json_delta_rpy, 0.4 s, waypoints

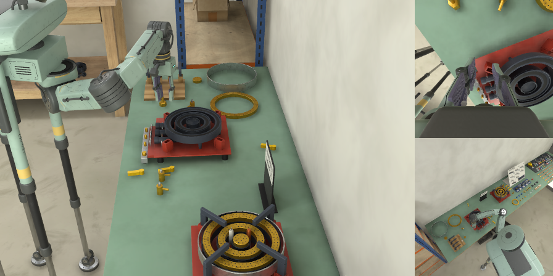R 548 160 129, 2 0 -100, 99 -13 2, 35. Base. Camera 1028 -1371 1005, -17 81 -56, 98 20 -1

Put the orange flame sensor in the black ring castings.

{"arm": {"position": {"x": -21.7, "y": 147.1, "z": 0.1}, "rotation": {"roll": 0.2, "pitch": 0.7, "yaw": -5.6}, "grip": 0.22}, "base": {"forward": -0.1, "left": 0.0, "turn_left": 0.0}}
